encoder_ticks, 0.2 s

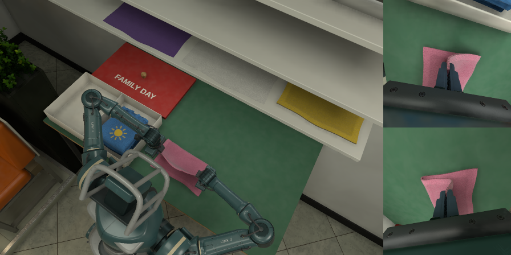R joints 111 38 -111 126 -94 62 -13, 391 -81 95, 23 19 -95, -95 -18 -26, 3. L joints 116 52 -115 135 90 -77 1, 342 188 93, 13 4 -99, 97 18 13, 3. Torso joints 312. Base. Camera -39 -295 1420, 40 29 -87, 67 -74 5
3312,2482,783,3481,974,2755,1899,3,3367,2636,737,3584,3076,1171,2061,3,312,0,0,2048

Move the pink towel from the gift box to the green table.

3283,2490,757,3526,885,2736,1962,0,3334,2626,716,3616,3020,1186,2119,0,312,0,0,2048
